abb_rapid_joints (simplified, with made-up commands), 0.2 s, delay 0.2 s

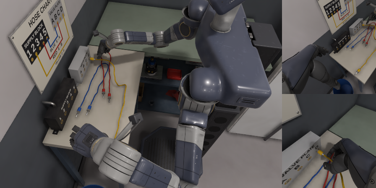R joints 46 45 -71 98 7 -94 112, 564 -249 101, 43 24 -87, 30 -95 -11, 9, tips 15 29 124, 16 64 125, 6 44 74, -10 40 66, -22 39 59. L joints 84 67 -37 101 99 -104 -8, 377 369 325, 3 -27 -96, -91 40 -14, 96, tips 15 12 123, 21 -106 124, 4 -106 125, -13 -107 122, -28 -104 102. Torso joints 632. Base. Camera 236 620 909, 4 -61 -79, -99 -13 5
T_ROB_R: MoveAbsJ [45.8,45.2,-70.9,98.2,7.2,-93.9,112.2], v10, fine, tool0;
T_ROB_R: g_MoveTo 9.2;
T_ROB_R: Set_thumb [15.2,29.4,124.2];
T_ROB_R: Set_index [15.7,63.5,125.2];
T_ROB_R: Set_middle [6.1,43.8,74.0];
T_ROB_R: Set_ring [-10.0,40.0,66.0];
T_ROB_R: Set_little [-21.7,39.2,59.4];
T_ROB_L: MoveAbsJ [83.9,67.2,-36.8,100.6,98.7,-103.8,-7.6], v10, fine, tool0;
T_ROB_L: g_MoveTo 96.0;
T_ROB_L: Set_thumb [15.1,12.0,123.1];
T_ROB_L: Set_index [21.1,-105.7,124.2];
T_ROB_L: Set_middle [4.0,-106.2,125.3];
T_ROB_L: Set_ring [-12.5,-106.9,121.5];
T_ROB_L: Set_little [-28.1,-104.4,102.2];
Set_torso [631.7];
Set_base [0.0,0.0,0.0];

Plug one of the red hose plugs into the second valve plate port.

T_ROB_R: MoveAbsJ [53.6,43.9,-76.5,103.7,12.0,-83.9,98.9], v200, fine, tool0;
T_ROB_R: g_MoveTo 9.4;
T_ROB_R: Set_thumb [15.6,29.0,124.2];
T_ROB_R: Set_index [15.6,63.4,125.2];
T_ROB_R: Set_middle [6.0,43.8,74.1];
T_ROB_R: Set_ring [-10.1,40.0,66.0];
T_ROB_R: Set_little [-21.3,39.3,59.0];
T_ROB_L: MoveAbsJ [83.9,67.3,-36.7,100.5,98.7,-103.8,-7.5], v10, fine, tool0;
